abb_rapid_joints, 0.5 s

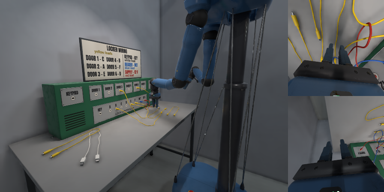R joints 56 -6 122 26 -102 -56, 353 -449 987, 46 7 -88, -15 99 0, 29. L joints -27 14 79 5 -90 -58, 476 -4 858, 0 -10 -100, 100 9 -1, 22. Torso joints 780. Base. Camera -135 1027 1157, 57 -80 -17, -81 -58 -2
T_ROB_R: MoveAbsJ [55.7,-5.9,121.8,25.5,-101.6,-55.7], vmax, fine, tool0;
T_ROB_R: g_MoveTo 28.6;
T_ROB_L: MoveAbsJ [-26.6,13.8,79.4,5.0,-90.4,-58.1], vmax, fine, tool0;
T_ROB_L: g_MoveTo 21.5;
Set_torso [779.6];
Set_base [0.0,0.0,0.0];

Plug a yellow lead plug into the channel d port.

T_ROB_L: MoveAbsJ [-26.6,14.4,73.1,5.0,-84.7,-58.6], vmax, fine, tool0;
